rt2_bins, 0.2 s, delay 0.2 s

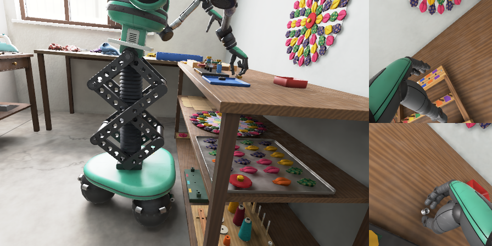R 521 -8 825, 0 0 -100, 100 -1 0, 22, tips 15 28 124, 23 66 125, 7 65 125, -10 40 66, -22 39 59. L 468 392 1051, 0 0 -100, -100 0 0, 96, tips 15 12 123, 21 -106 124, 4 -106 125, -13 -107 122, -28 -104 102. Base. Camera 119 -1169 916, 12 94 -31, 99 -10 9

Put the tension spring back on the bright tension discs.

0 128 128 127 128 128 128 196 128 128 128 128 128 128 128 128 128 128 128 128 128 128 128 128 128 128 128 128 128 0 128 128 128 128 128 128 128 128 128 128 128 128 128 128 128 128 128 128
